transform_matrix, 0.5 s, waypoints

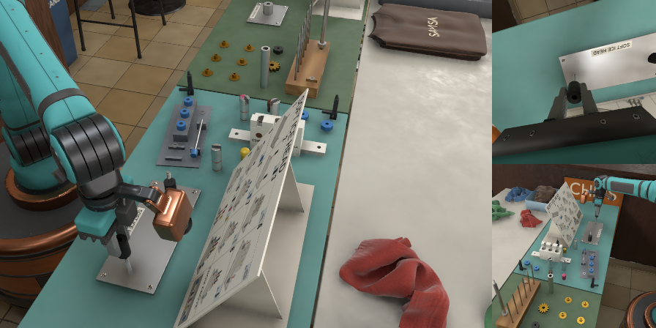R 674 -388 908, 0 0 -100, -9 100 0, 24. Camera 1051 -754 1572, -25 67 -70, 93 36 0
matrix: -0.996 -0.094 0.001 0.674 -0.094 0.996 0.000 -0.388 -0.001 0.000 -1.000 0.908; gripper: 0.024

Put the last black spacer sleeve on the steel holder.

matrix: -0.996 -0.094 0.001 0.674 -0.094 0.996 0.000 -0.388 -0.001 -0.001 -1.000 0.896; gripper: 0.000
